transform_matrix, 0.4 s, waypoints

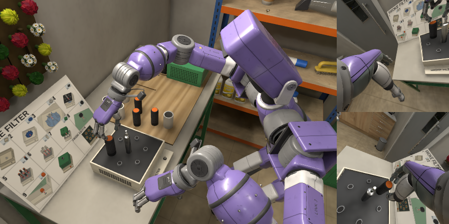R 656 -26 179, 0 0 -100, 79 62 0, 38, tips 14 21 124, 24 73 125, 6 74 125, -10 43 57. L 504 254 202, 0 0 -100, -100 0 0, 96, tips 15 12 123, 21 -106 124, 4 -106 125, -13 -107 122. Base. Camera 536 566 882, -11 -69 -72, -99 11 4
right matrix: -0.615 0.788 0.000 0.656 0.788 0.615 -0.004 -0.026 -0.003 -0.002 -1.000 0.179; gripper: 0.038; thumb: 0.014 0.021 0.124; index: 0.024 0.073 0.125; middle: 0.006 0.074 0.125; ring: -0.010 0.043 0.057
left matrix: 0.000 -1.000 0.000 0.504 -1.000 0.000 -0.001 0.254 0.001 0.000 -1.000 0.202; gripper: 0.096; thumb: 0.015 0.012 0.123; index: 0.021 -0.106 0.124; middle: 0.004 -0.106 0.125; ring: -0.013 -0.107 0.122
base: 0.000 0.000 0.000

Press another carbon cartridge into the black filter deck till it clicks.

right matrix: -0.575 0.818 -0.001 0.622 0.818 0.575 -0.006 -0.111 -0.004 -0.004 -1.000 0.187; gripper: 0.056; thumb: 0.015 0.012 0.124; index: 0.024 0.082 0.125; middle: 0.006 0.083 0.125; ring: -0.010 0.041 0.065
left matrix: 0.001 -1.000 0.000 0.504 -1.000 -0.001 -0.001 0.253 0.001 0.000 -1.000 0.202
